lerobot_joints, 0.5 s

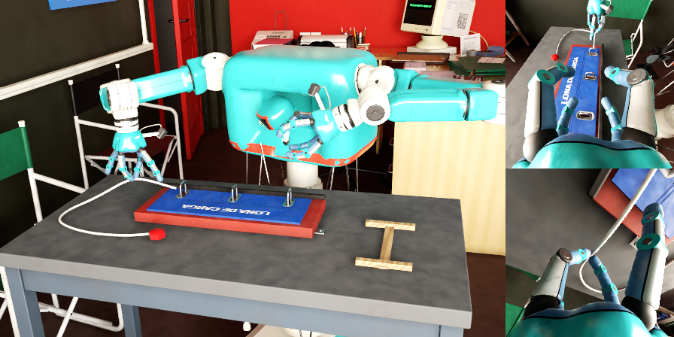R joints 70 51 -51 96 83 -102 50, 492 -231 68, 0 1 -100, 99 11 0, 2, tips 0 -8 122, 86 0 116, 0 7 122, -86 0 116. L joints 32 89 -25 142 -73 25 -60, 362 165 184, 35 -85 -39, -55 -53 65, 60, tips 0 37 123, 36 0 123, 0 -36 123, -36 0 123. Torso joints 385. Base. Camera 1443 812 578, -77 -54 -34, -56 83 -4
{"right_j1.pos": 69.9, "right_j2.pos": 51.4, "right_j3.pos": -51.3, "right_j4.pos": 96.4, "right_j5.pos": 83.1, "right_j6.pos": -101.7, "right_j7.pos": 49.6, "right_grip.pos": 1, "right_thumb_x.pos": 0.0, "right_thumb_y.pos": -7.8, "right_thumb_z.pos": 122.3, "right_index_x.pos": 86.4, "right_index_y.pos": 0.0, "right_index_z.pos": 116.2, "right_middle_x.pos": 0.0, "right_middle_y.pos": 7.3, "right_middle_z.pos": 122.3, "right_ring_x.pos": -86.0, "right_ring_y.pos": 0.0, "right_ring_z.pos": 116.4, "left_j1.pos": 32.3, "left_j2.pos": 89.2, "left_j3.pos": -25.1, "left_j4.pos": 141.5, "left_j5.pos": -72.9, "left_j6.pos": 24.8, "left_j7.pos": -60.4, "left_grip.pos": 47, "left_thumb_x.pos": 0.0, "left_thumb_y.pos": 36.8, "left_thumb_z.pos": 123.1, "left_index_x.pos": 36.4, "left_index_y.pos": 0.0, "left_index_z.pos": 123.3, "left_middle_x.pos": 0.0, "left_middle_y.pos": -36.2, "left_middle_z.pos": 123.1, "left_ring_x.pos": -36.4, "left_ring_y.pos": 0.0, "left_ring_z.pos": 123.2, "t1.pos": 384.6, "forward.pos": 0.0, "left.pos": 0.0, "turn_left.pos": 0.0}

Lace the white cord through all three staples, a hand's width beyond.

{"right_j1.pos": 73.0, "right_j2.pos": 47.7, "right_j3.pos": -54.1, "right_j4.pos": 98.1, "right_j5.pos": 84.1, "right_j6.pos": -101.3, "right_j7.pos": 55.9, "right_grip.pos": 0, "right_thumb_x.pos": 0.0, "right_thumb_y.pos": -5.3, "right_thumb_z.pos": 120.9, "right_index_x.pos": 85.7, "right_index_y.pos": 0.0, "right_index_z.pos": 116.3, "right_middle_x.pos": 0.0, "right_middle_y.pos": 3.7, "right_middle_z.pos": 120.4, "right_ring_x.pos": -85.5, "right_ring_y.pos": 0.0, "right_ring_z.pos": 116.7, "left_j1.pos": 32.2, "left_j2.pos": 89.2, "left_j3.pos": -25.0, "left_j4.pos": 141.5, "left_j5.pos": -72.8, "left_j6.pos": 24.8, "left_j7.pos": -60.5, "left_grip.pos": 48, "left_thumb_x.pos": 0.0, "left_thumb_y.pos": 36.9, "left_thumb_z.pos": 123.1, "left_index_x.pos": 35.9, "left_index_y.pos": 0.0, "left_index_z.pos": 122.6, "left_middle_x.pos": 0.0, "left_middle_y.pos": -35.8, "left_middle_z.pos": 122.8, "left_ring_x.pos": -35.9, "left_ring_y.pos": 0.0, "left_ring_z.pos": 123.0, "t1.pos": 384.6, "forward.pos": 0.0, "left.pos": 0.0, "turn_left.pos": 0.0}
